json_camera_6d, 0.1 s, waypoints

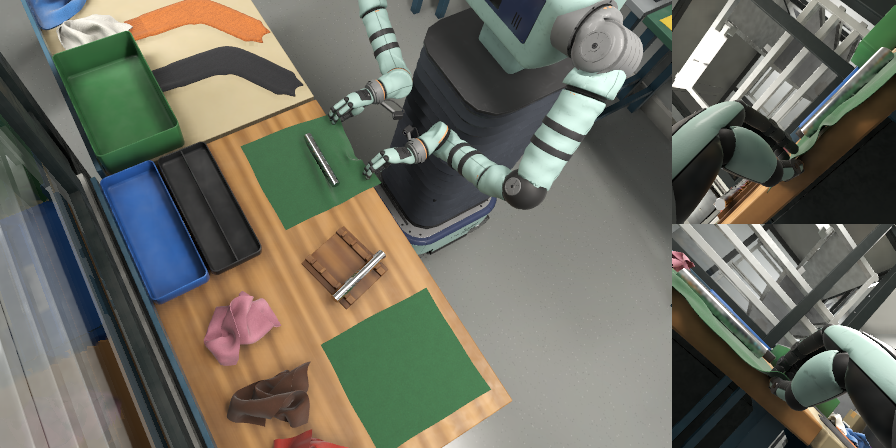R -1 -274 1366, -71 58 40, -51 -3 -86, 0, tips 13 36 101, 17 46 103, 4 47 103. L 85 -128 1306, -72 58 39, 50 4 87, 7, tips 13 -29 104, 18 -48 106, 3 -48 106. Base. Camera 1938, 8 -40 -91
{"right": {"position": [-0.001, -0.274, 1.366], "rotation": [0.487, 0.814, -0.317, -0.506, -0.033, -0.862], "gripper": 0.000, "thumb": [0.013, 0.036, 0.101], "index": [0.017, 0.046, 0.103], "middle": [0.004, 0.047, 0.103]}, "left": {"position": [0.085, -0.128, 1.306], "rotation": [-0.489, -0.813, 0.316, 0.497, 0.038, 0.867], "gripper": 0.007, "thumb": [0.013, -0.029, 0.104], "index": [0.018, -0.048, 0.106], "middle": [0.003, -0.048, 0.106]}, "base": [0.000, 0.000, 0.000]}

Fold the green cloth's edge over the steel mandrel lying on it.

{"right": {"position": [-0.001, -0.274, 1.365], "rotation": [0.484, 0.816, -0.318, -0.503, -0.038, -0.864], "gripper": 0.000, "thumb": [0.014, 0.044, 0.098], "index": [0.017, 0.037, 0.101], "middle": [0.004, 0.045, 0.103]}, "left": {"position": [0.085, -0.129, 1.305], "rotation": [-0.493, -0.811, 0.317, 0.502, 0.033, 0.864], "gripper": 0.001, "thumb": [0.013, -0.034, 0.104], "index": [0.018, -0.041, 0.105], "middle": [0.003, -0.041, 0.105]}, "base": [0.000, 0.000, -0.001]}
